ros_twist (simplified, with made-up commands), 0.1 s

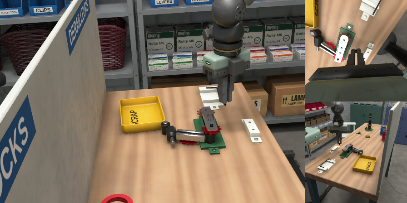R 472 -35 87, 0 0 -100, -89 -46 0, 6. Camera 662 826 529, 0 -89 -46, -100 4 -6

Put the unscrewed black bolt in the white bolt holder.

twist: {linear: {x: -0.098, y: 0.020, z: -0.007}, angular: {x: 0.00, y: -0.01, z: -1.91}}
gripper: {position: 0.000}
